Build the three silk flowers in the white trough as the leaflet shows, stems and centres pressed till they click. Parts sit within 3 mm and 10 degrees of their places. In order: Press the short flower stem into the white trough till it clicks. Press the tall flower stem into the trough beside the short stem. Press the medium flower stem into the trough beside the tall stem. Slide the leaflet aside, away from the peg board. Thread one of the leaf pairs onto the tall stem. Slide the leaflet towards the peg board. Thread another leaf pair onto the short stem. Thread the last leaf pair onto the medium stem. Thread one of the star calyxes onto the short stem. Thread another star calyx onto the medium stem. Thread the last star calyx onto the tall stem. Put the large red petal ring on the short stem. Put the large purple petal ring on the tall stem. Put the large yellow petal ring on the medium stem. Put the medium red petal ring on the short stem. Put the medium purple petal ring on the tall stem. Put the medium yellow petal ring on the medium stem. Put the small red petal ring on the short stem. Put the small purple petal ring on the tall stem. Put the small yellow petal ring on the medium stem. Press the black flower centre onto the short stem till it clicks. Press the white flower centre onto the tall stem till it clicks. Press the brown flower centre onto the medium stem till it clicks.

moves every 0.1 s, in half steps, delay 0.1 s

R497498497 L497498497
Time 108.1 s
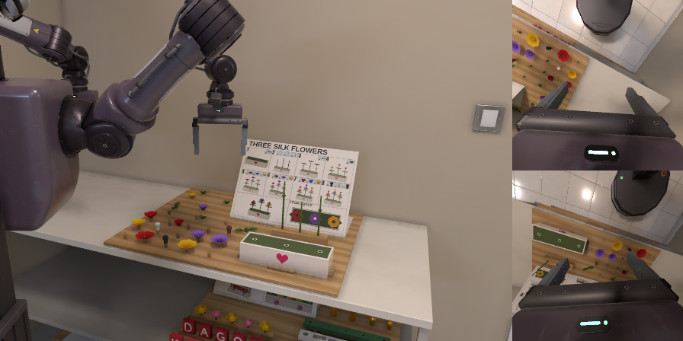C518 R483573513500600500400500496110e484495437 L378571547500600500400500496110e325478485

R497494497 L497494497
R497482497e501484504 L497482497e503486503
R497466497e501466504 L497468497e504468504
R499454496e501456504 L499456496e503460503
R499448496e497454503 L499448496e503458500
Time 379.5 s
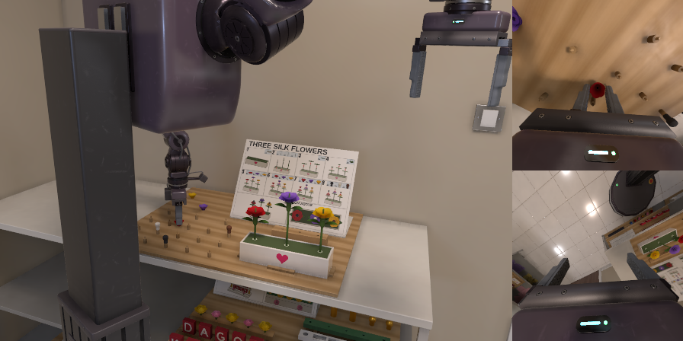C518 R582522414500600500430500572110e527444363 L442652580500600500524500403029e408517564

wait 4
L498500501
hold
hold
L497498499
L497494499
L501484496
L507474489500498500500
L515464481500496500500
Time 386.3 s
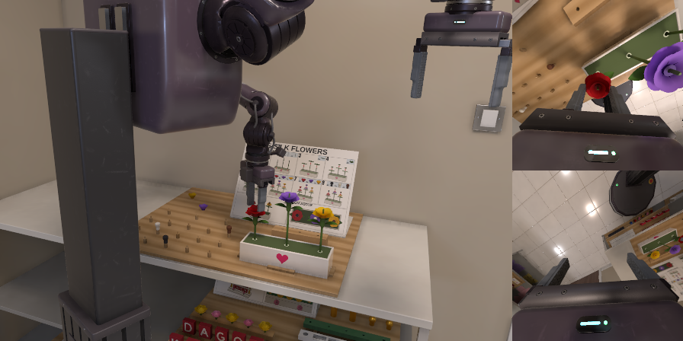C518 R582523414499600500430500572110e527444362 L507616528500600500555500417045e451513563

hold
L498480501
L498462501500500500504
L497456503499498498500
L491460511500496500500
L480478531500492500500
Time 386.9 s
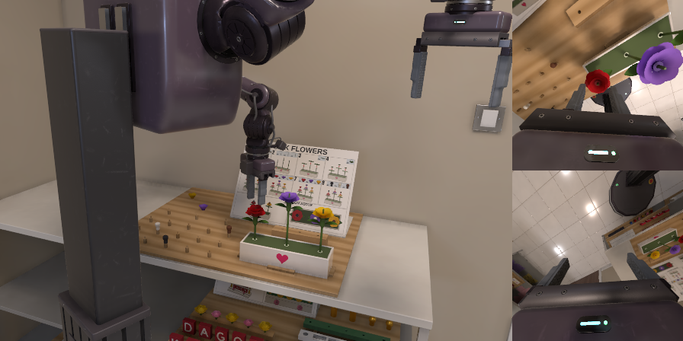C518 R582523414499600500430500572110e527444362 L507608529500600500556500417049e449509565

L468498552500490500500
L457508570500488500500
L451512584500486500500
L448514589500486500500e438486511
L447514587500486500500
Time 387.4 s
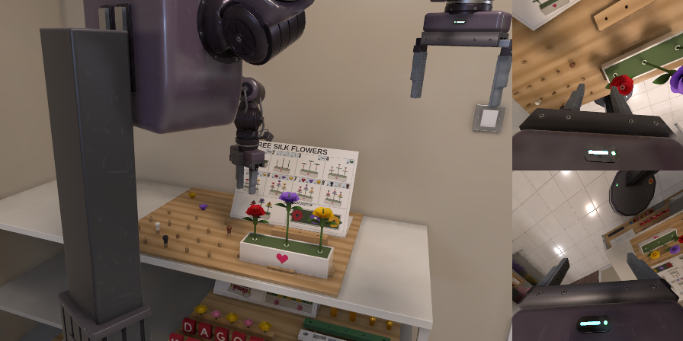C518 R582523414499600500430500572110e527445362 L497609547500600500565500424049e433506569

L449512587500486500500
L448512589502486499500
L449512587502486499500
L449512587500486500500
L449514587500486500500
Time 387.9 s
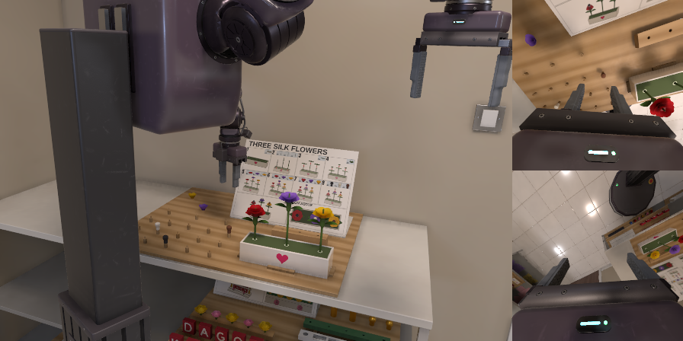C518 R582522414500600500430500572110e527445362 L482613574500600500576500434049e419505569

L449514587500486500500
L449512587500486500500
L450510589502486499500e498498501
L449512587502486499500
L451510586502486499500
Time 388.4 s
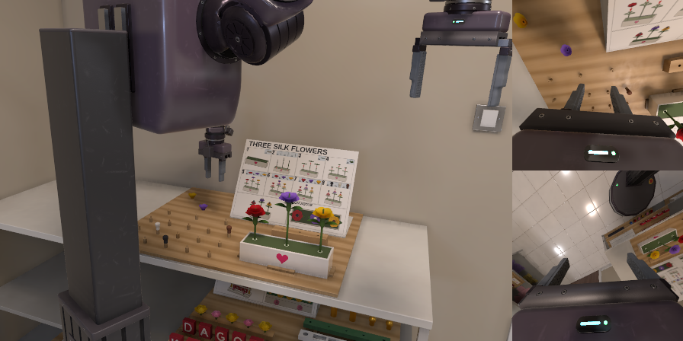C518 R582522414500600500430500572110e527444362 L468617599500600500584500445049e415505568

L453510579500486500500
L460510569500488500500
L471508549502492499500
L482502531502496499500
L490498514
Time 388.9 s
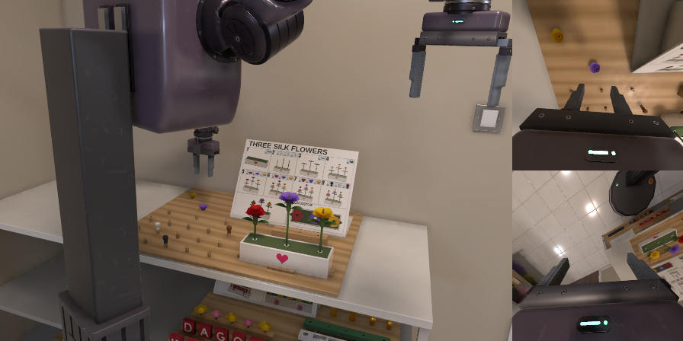C518 R582522414500600500430500572110e527444362 L459620615500600500588499453049e419508568

L496498501
hold
hold
hold
hold
hold
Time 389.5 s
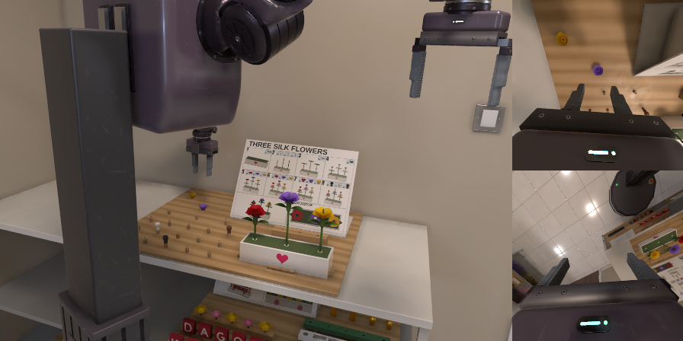C518 R582522414500600500430500572110e527444362 L458620617500600500589500454049e419508568

L501498496
hold
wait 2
R499502498 L499502498
R499514498e504514505 L499514498e507514502
R497530497e503530503 L499528498e506530500
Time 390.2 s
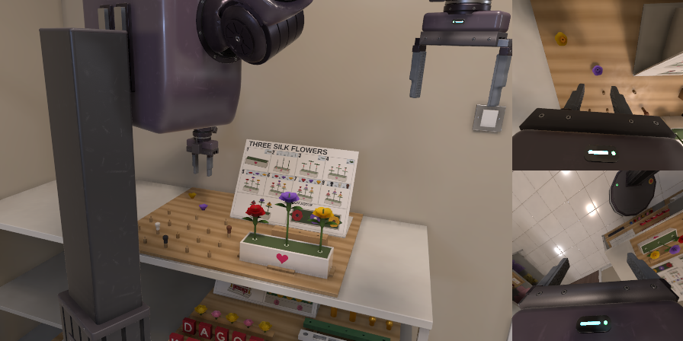C518 R582523414500600500430500572110e527446363 L458621616500600500589500454049e419509568

R497542497e505540503 L499540498e506542500
R499550498e509544501 L499550498e510548499
R499548498e509544501 L499548496e508550500
R499540498e505540503 L499538498e504542501
R499540496e505540503 L497538499e504542501
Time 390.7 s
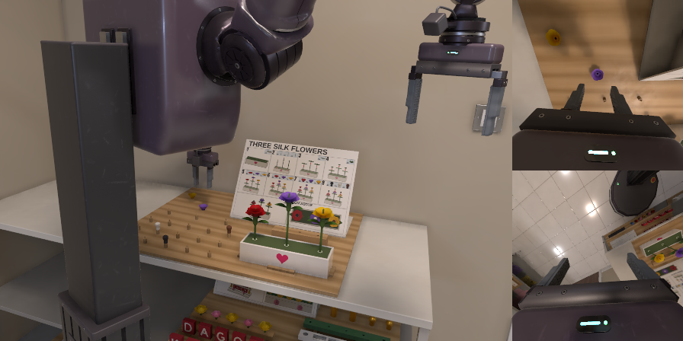C518 R582536414499600500430500572110e527458362 L459633616500600500589500454049e420522568

R497538497e505540503 L497536499e504542501
R497538499e505538503 L497536497e504542501
R499534498e504536505 L499534498e504538501
R499524498e500532506 L499524498e500534500
R499510498 L499508498
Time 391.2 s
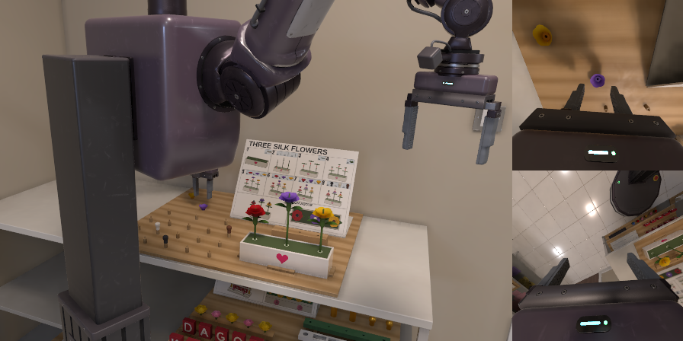C518 R582546414500600500430500572110e527468362 L459644616500600500589500454049e419532568

hold
hold
hold
hold
L500510500500498500494
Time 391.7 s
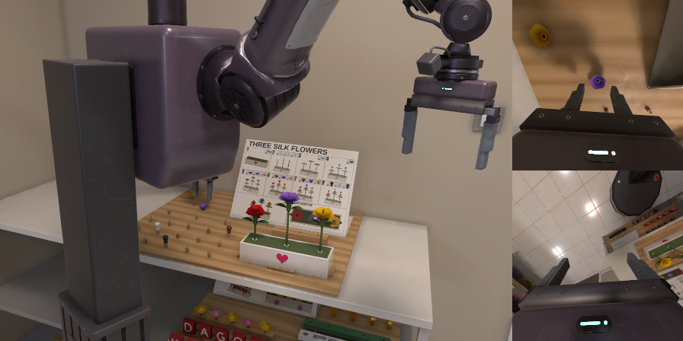C518 R582547414500600500430500572110e527469362 L458644616500600500589500454049e419532568

L500520500
L500526500500500500500
L500528500
L499524496
L499516498
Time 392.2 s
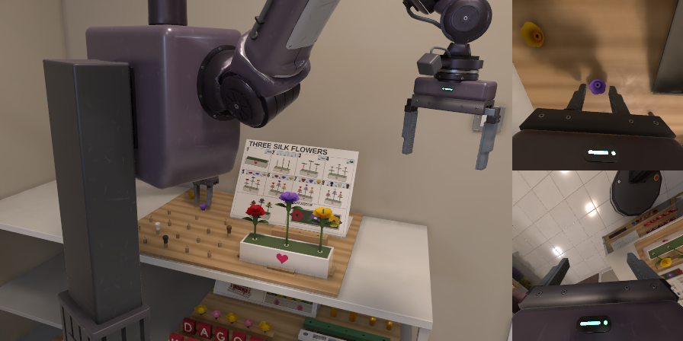C518 R582547414500600500430500572110e527469362 L459651617500600500589500454043e423537568

L499508498
hold
L497498499
L497498499500500500485
hold
hold
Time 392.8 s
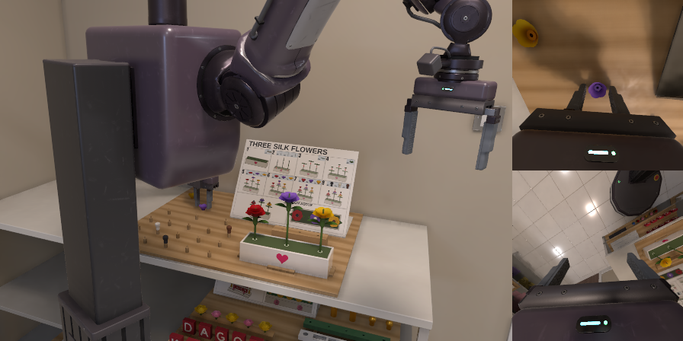C518 R582547414500600500430500572110e527469362 L459653617500600500589500454043e424538567

hold
hold
hold
hold
hold
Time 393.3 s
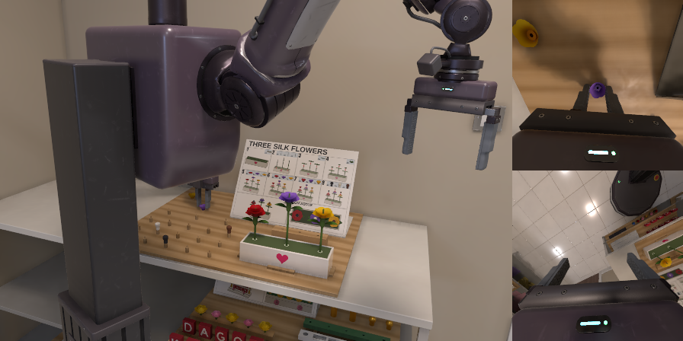C518 R582547414500600500430500572110e527469362 L459652617500600500589500454028e424538567

L499496498
L499492498
L502486493
L507478487500502500500
L514470477500504500500
L521462466500504500500
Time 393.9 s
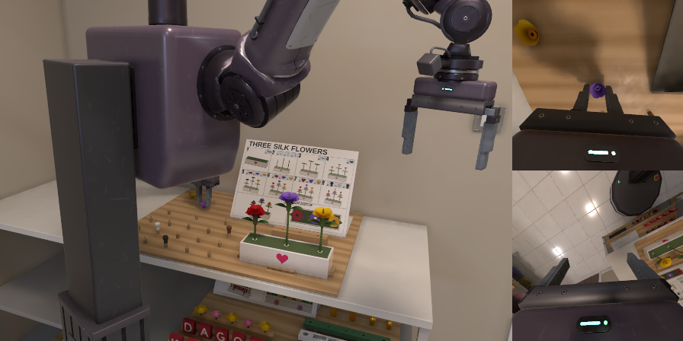C518 R582547414500600500430500572110e527469362 L461648614500600500588500453028e421534568

L532456455500506500500
L541452443500508500500
L548450431500510500500
L554450423500512500500
L555450420500512500500
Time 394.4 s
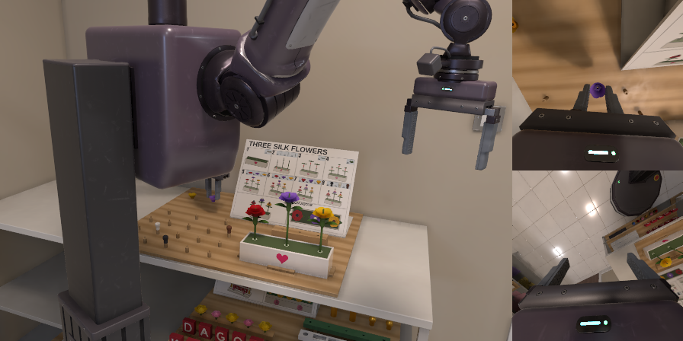C518 R582547414500600500430500572110e527469363 L473635598500600500584500446028e415528568

L557450420498512501500e518482505
L559450419498512501500e529482506
L559450419500512500500e535484506
L557450422500512500500
L555450420498512501500
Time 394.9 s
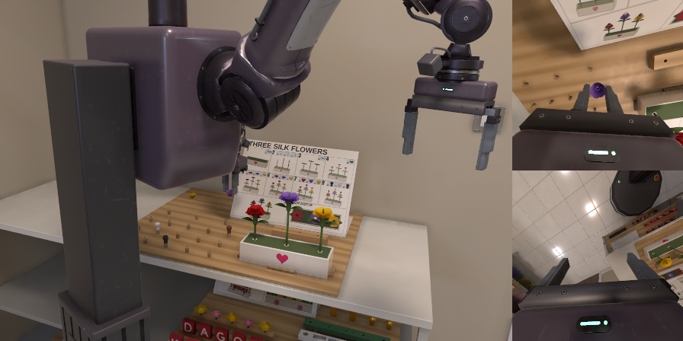C518 R582547414499600500430500572110e527469363 L489621576500600501577500436028e421523570

L557450420498512501500
L557450420500512500500e561464500
L557448420500512500500e574444494
L557448422498512501500e574436490
L557450420498512501500e578438480
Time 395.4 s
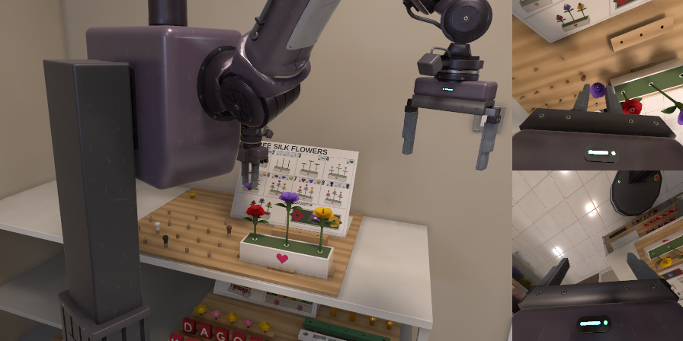C518 R582547414499600500430500572110e527469362 L506607553500600500569500428028e439512569

L555450420500512500500e574446475
L555450420500512500500e572452469
L556448422499512498500e570452464
L551454428499512498500e567464460
L548460431498510501500e560466458
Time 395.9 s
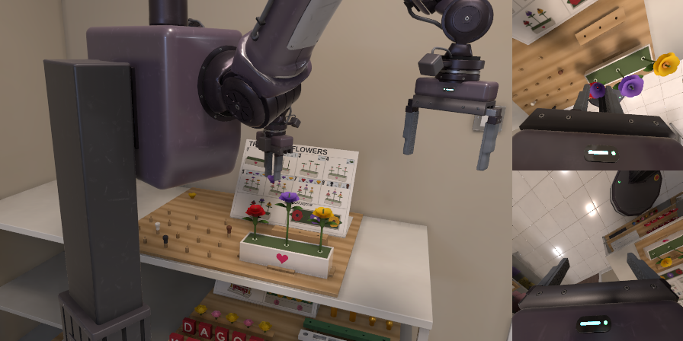C518 R582547414500600500430500572110e527469363 L522593532500600501560500420028e458498560

L541468441498508501500e552466459
L532476455500508500500e540476467
L521486466e530492476
L512494479499502498500e519500486
L503500491499502498500
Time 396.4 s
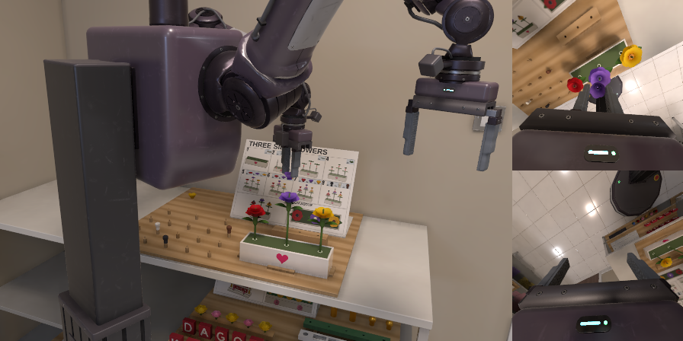C518 R582547414499600500430500572110e527469363 L531588520500600500555500417028e468493551

L499502498
R496498499 L497502499
hold
hold
hold
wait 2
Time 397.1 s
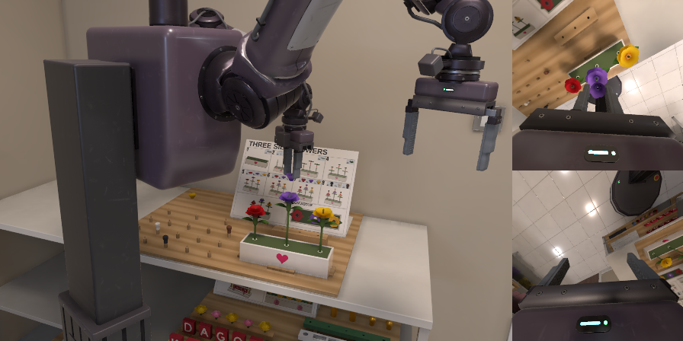C518 R582547414499600500430500572110e526469362 L531589519500600500555500416028e469493551

L494498502
L493500504
hold
hold
L497498499
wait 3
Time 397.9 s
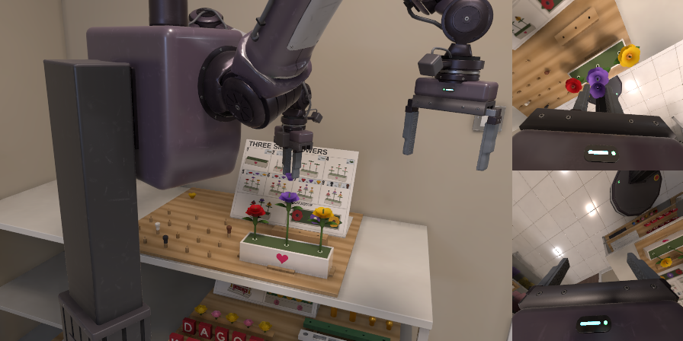C518 R582547414499600500430500572110e527469362 L531589520500600500555500416028e468493552

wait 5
L496512499
L496526499
L496536499
L496536499
L495528497
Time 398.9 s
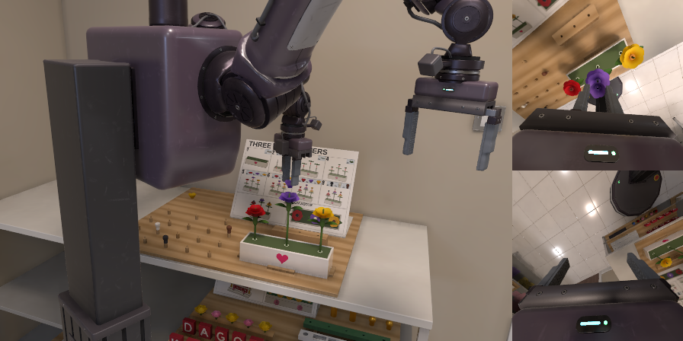C518 R582547414499600500430500572110e527469362 L530596519500600500555500416028e470497552

L496516499
L496510499
L497508499
L498504501
hold
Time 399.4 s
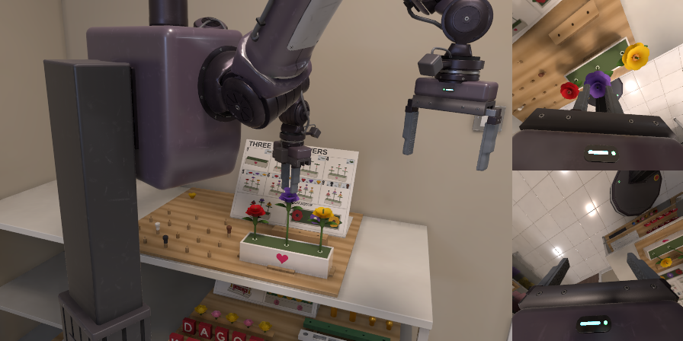C518 R582547414499600500430500572110e526469362 L530599519500600500555500416028e471499552

hold
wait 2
L496506499
L496512499500500500517
L496510499
hold
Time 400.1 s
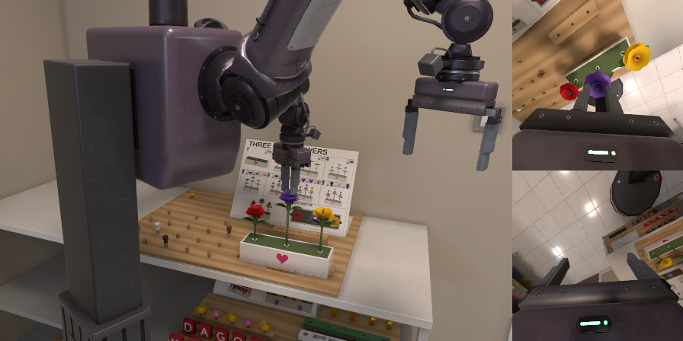C518 R582547414500600500430500572110e526469362 L530601519500600500555500417028e471500552

hold
hold
L498498501
hold
hold
hold
